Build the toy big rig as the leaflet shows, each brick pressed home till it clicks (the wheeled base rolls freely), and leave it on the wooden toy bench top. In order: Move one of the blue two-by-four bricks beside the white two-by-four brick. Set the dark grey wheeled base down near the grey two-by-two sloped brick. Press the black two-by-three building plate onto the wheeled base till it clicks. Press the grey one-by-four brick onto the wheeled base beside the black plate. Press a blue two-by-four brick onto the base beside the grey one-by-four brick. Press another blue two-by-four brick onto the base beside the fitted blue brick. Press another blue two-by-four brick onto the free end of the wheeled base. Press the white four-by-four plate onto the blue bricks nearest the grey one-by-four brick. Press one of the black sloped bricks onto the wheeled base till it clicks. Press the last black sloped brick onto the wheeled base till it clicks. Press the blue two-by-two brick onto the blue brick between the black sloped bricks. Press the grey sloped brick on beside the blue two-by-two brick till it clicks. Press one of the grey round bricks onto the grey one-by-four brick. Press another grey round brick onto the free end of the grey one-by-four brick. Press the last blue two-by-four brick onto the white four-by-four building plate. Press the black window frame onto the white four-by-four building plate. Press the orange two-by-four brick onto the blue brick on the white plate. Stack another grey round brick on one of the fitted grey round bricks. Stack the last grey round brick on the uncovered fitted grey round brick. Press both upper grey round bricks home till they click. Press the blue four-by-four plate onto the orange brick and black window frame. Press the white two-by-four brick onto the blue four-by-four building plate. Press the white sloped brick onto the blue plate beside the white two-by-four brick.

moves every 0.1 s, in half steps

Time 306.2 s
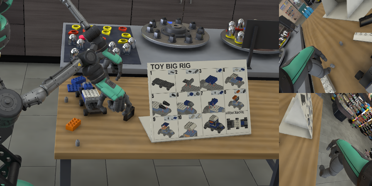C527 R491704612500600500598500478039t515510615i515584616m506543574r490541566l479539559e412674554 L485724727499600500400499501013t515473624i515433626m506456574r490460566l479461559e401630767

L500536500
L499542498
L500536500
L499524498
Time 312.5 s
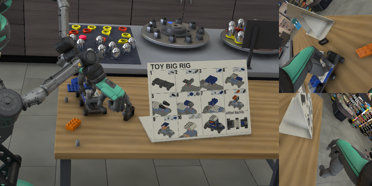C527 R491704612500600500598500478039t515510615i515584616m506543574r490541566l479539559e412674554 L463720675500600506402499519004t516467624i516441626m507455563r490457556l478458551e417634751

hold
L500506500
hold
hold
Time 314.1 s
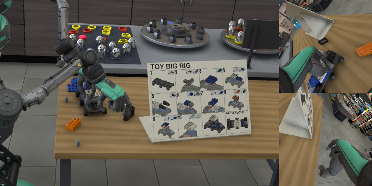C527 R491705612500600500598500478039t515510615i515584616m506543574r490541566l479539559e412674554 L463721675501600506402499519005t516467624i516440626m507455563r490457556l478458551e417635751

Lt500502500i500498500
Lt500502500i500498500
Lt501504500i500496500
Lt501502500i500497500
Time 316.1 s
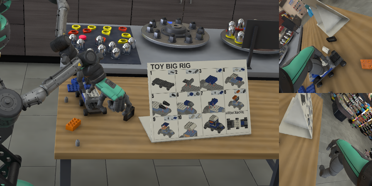C527 R491705612500600500598500478039t515510615i515584616m506543574r490541566l479539559e412674554 L461715675501600501401501483000t515463625i516442625m507456574r490460566l478461559e419636748

L497494499498472497500t500495500i500504500e511506483
L497498499499478498500t500495500
L500498500500488500500i501504500
Li501504500
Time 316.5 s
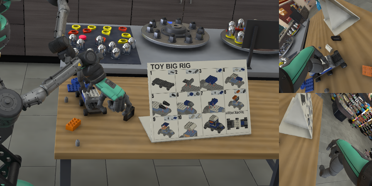C527 R491705612500600500598500478039t515510615i515584616m506543574r490541566l479539559e412674554 L461714674502600500405502467000t515458625i516445626m507456574r490460566l478461559e421638745

Li500503500
L500500500500500500500t500493498i500506498m500500499r500500498l501500499
Lt500494498m500500497r500500497l501500498
Lt500494498i501505498r500500497l500500497
L500500500m500500497r500500497
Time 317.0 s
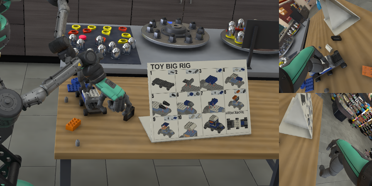C527 R491705612500600500598500478039t515510615i515584616m506543574r490541566l479539559e412674554 L461714674502600500406502467000t515458625i516446626m507456572r490460564l479461558e421638745

L498506501m500500497r500499498l500500498
L498512501r500499498l500499498
L498512501
L498510501i501504499
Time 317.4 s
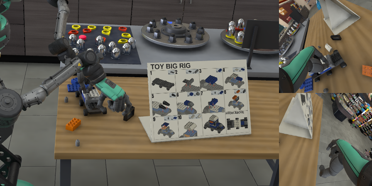C527 R491705612500600500598500478039t515510615i515584616m506543574r490541566l479539559e412674554 L461716675502600500406502467000t515457625i516446626m507456569r490459561l478460555e421639745

L498510501
L500510500
L500514500t500496498
L498518501499500503500
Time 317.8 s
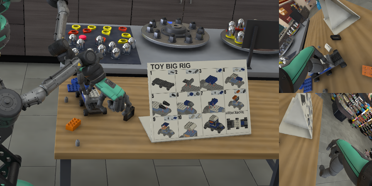C527 R490704612500600500598499478039t515510615i515584616m506543574r490541566l479539559e412674554 L461717674503600500406503467000t515458625i517447626m507456569r490459561l478460555e421639745

Li500502499
hold
hold
Lt500495498
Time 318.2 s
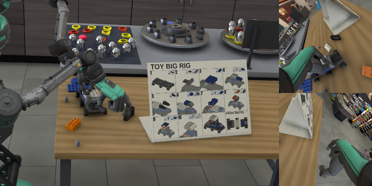C527 R490704612500600500598500478039t515510615i515584616m506543574r490541566l479539559e412674554 L461717674503600500406503467000t515459624i517448625m507456569r490459561l478460555e421640745

L496510501t500496498
L496500501
L497488502t500500499i500499500m500500501r500500501l501501501
L498478501t500507500i500495500m500500504r500500502l501501503
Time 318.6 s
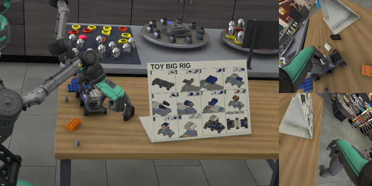C527 R491705612500600500598500478039t515510615i515584616m506543574r490541566l479539559e412674554 L461716675502600500406502467000t515458624i516446625m507456569r490459561l478460555e421639745

L500480500t500511500i499491500m499500505r500499503l500501504
Lr499500503l500501504e502490499
Lt500505500i499495500l500500502
Lm500500501
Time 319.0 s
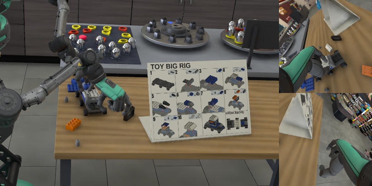C527 R491704612500600500598500478039t515510615i515584616m506543574r490541566l479539559e412674554 L461714675501600500405501467006t515468624i516438625m506456574r490459565l479461559e421637746

R500498500 L497500502t500504500i499495500r500501501
R500484500 L485494510500496500500t500506501i499493501
R500468500 L468490521500492500500
R500448500 L445498537500488500500i500497500
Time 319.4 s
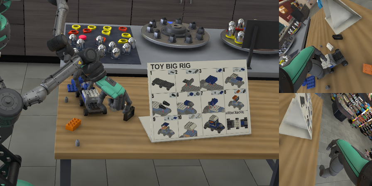C527 R491702612500600500598500478039t515510615i515584616m506543574r490541566l479539559e413673554 L458713677501600500406501465014t515473624i515432626m506456574r490460566l479461559e420637748

R498436501 L428514551500484500500e471510539
R498444501501500502500 L423532554499482503500e470516534
R500460500 L430544549499484503500e471522529
R500480500 L448546534501486502500e483524514
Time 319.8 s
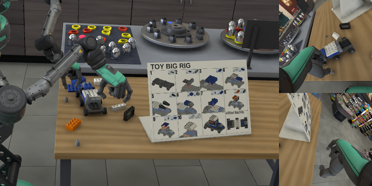C527 R491691612500600500598500478039t515510615i515584616m506543574r490541566l479539559e416671554 L443718687501600500411500454015t515474625i515432625m506456574r490460566l479461559e413641755

R500492500 L470538520501490502500e491522504
L488522508
hold
hold
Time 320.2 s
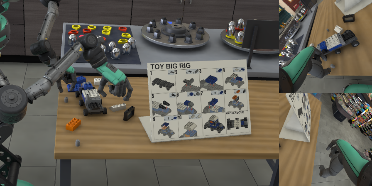C527 R491690612500600500598500478039t515510615i515584616m506543575r490541566l479539559e416670554 L439724690500600500413500450015t515474625i515432625m506456574r490460566l479461559e412643756

hold
L501510497
L499524498
L499536498
L498540501
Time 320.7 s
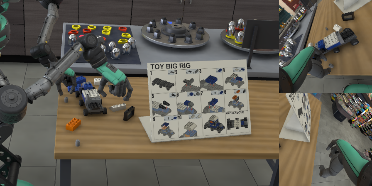C527 R491690612500600500598500478039t515510615i515584616m506543574r490541566l479539559e416670554 L439728689500600500413500450015t515474625i515432625m506456574r490460566l479461559e412646754

L500532500
L500522500
L500510500
hold
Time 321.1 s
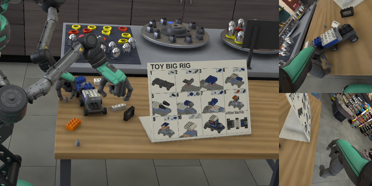C527 R491690612500600500598500478039t515510615i515584616m506543574r490541566l479539559e416670555 L439733689500600500413500450015t515474625i515432626m506456574r490460566l479461559e412649753

hold
L499500498
Lt501496500i500502500
Lt501493500i500504500
hold
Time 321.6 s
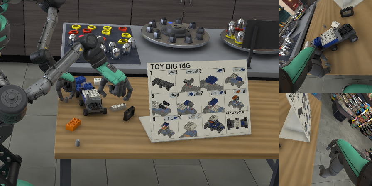C527 R491690612500600500598500478039t515510615i515584616m506543574r490541566l479539559e416670554 L439733689500600500413500450010t515470625i515434626m506456574r490460566l479461559e412649753

Lt500495500i500504500
Lt500495500i500504500
Li500504500
Lt499495500i500505500
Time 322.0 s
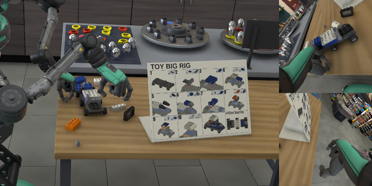C527 R491690612500600500598500478039t515510615i515584616m506543574r490541566l479539559e416670554 L439733689500600500413500450004t515466625i515437626m506456574r490460566l479461559e412649753

Lt500497499i500503499
Lt500493497i501507497m500500498r500499498l500500499
Lt501490496i502510496m500500497r500500497l501500497
hold
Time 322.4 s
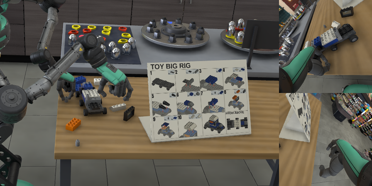C527 R491690612500600500598500478039t515510615i515584616m506543574r490541566l479539559e416670554 L439733689500600500413500450003t515465624i516439625m506456572r490460564l479461558e412649753

Lt501490497i501510497m500500497r500500497
Lm500500497r500500497l501500498
Lm500500497l500500498
Lm500500497r500500497l500500498
L500496500m500500497l500500498
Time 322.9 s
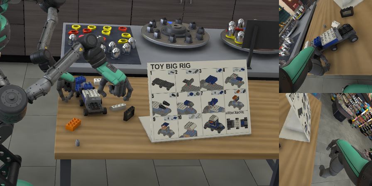C527 R491690612500600500598500478039t515510615i515584616m506543574r490541566l479539559e416670554 L439733689500600500413500450003t515465624i515439625m506456569r490460560l479461555e412649753

L503482501500498500500e504488499
L509464499500494500500m500500497r500499498l500499498e506480501
L520438494500488500500e509474499
L533420488500484500500e514470493
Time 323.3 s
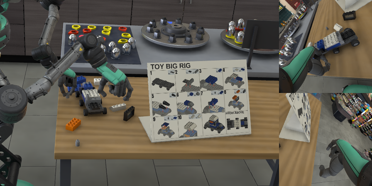C527 R491689612500600500598500478039t515510615i515584616m506543575r490541566l479539559e416670554 L440726689500600500416500446003t515465624i515439625m506455565r490459558l478460553e413645753

L554418481500482500500m500499497r500499499l500499499e524470482
L573428475500480500500e530474470
L589448472500478500500e534484458
L597468469500478500500r500499499l500499499e537492447
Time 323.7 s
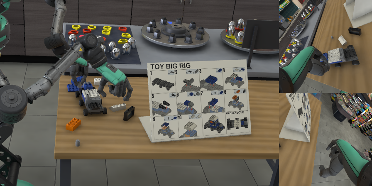C527 R491690612500600500598500478039t515510615i515584616m506543574r490541566l479539559e416671554 L455711684500600500424500435003t515465624i515439625m506454563r490459557l478459552e419640748

L594494468500480500500e535504441
L585514472502482499500e529514439
L560526482502488499500e519518453
L535528488499492498500e510516469
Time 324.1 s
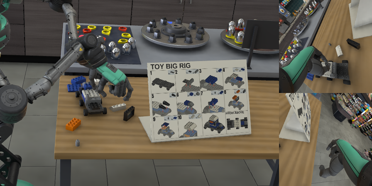C527 R491690612500600500598500478039t515510615i515584616m506543574r490541566l479539559e416670555 L472713679499600500433500426003t515465624i515439625m506454562r490458556l478458551e425642736

L514520496499496498500
hold
hold
hold
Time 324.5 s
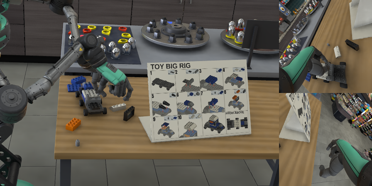C527 R491690612500600500598500478039t515510615i515584616m506543574r490541566l479539559e416670555 L474715678500600500434500425003t515465624i515439625m506454562r490458556l478458551e426643734

L501510502
L499522503
L498524501
L498520501
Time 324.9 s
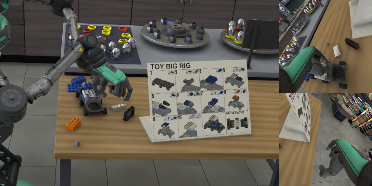C527 R491690612500600500598500478039t515510615i515584616m506543574r490541566l479539559e416670554 L474719678500600500434500425003t515465624i515439625m506454562r490458556l478458551e426645734

hold
hold
L499500498
hold
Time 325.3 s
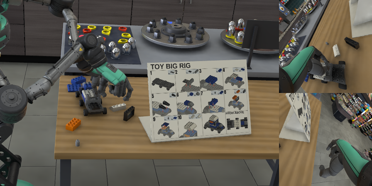C527 R491690612500600500598500478039t515510615i515584616m506543574r490541566l479539559e416670554 L474720678500600500434500425003t515465624i515439625m506454562r490458556l478458551e425646734

hold
L500500500
hold
hold
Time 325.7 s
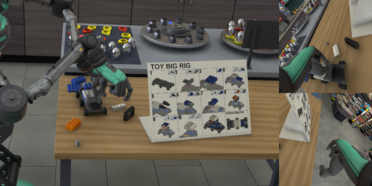C527 R491690612500600500598500478039t515510615i515584616m506543575r490541566l479539559e416670554 L474720678500600500434500425003t515465624i515439625m506454562r490458556l478458551e425646734

L500502500500498500500
hold
hold
hold
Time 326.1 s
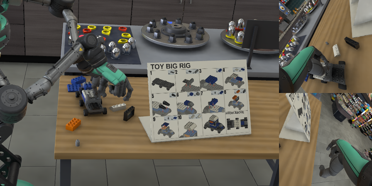C527 R491690612500600500598500478039t515510615i515584616m506543574r490541566l479539559e416670554 L474721678500600500435500424003t515465624i515439625m506454562r490458556l478458551e426646733

L500498500499500498500
L499496503
hold
L499498506
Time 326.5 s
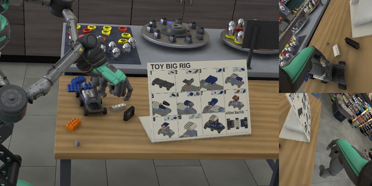C527 R491690612500600500598500478039t515510615i515584616m506543574r490541566l479539559e416670554 L474720678500600499435500424003t515465624i515439625m506454562r490458556l478458551e425646734

Lt502490497i501509498r499499499
L499502503
L500504500
L500506500
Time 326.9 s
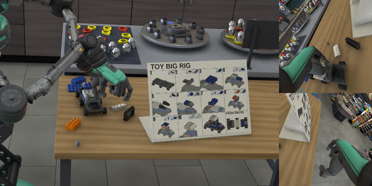C527 R491690612500600500598500478039t515510615i515584616m506543575r490541566l479539559e416670554 L474720679501600499435500424003t516465624i515439626m506455562r489457556l478458551e425646734

hold
hold
hold
L497504499
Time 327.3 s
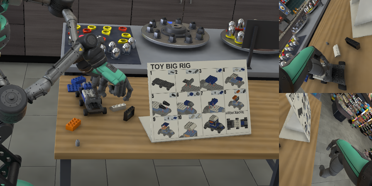C527 R491690612500600500598500478039t515510615i515584616m506543575r490541566l479539559e416670554 L474721679501600499435500424003t516464624i515439626m506455562r489457556l478458551e425646734

L494506499
L496510501
L497512499
L497510499498500501500
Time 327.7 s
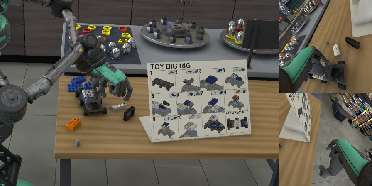C527 R491690612500600500598500478039t515510615i515584616m506543574r490541566l479539559e416670554 L473721679501600500435500424003t516464624i515439626m506455562r489457556l478458551e425647734

hold
hold
L498500501
L498494501
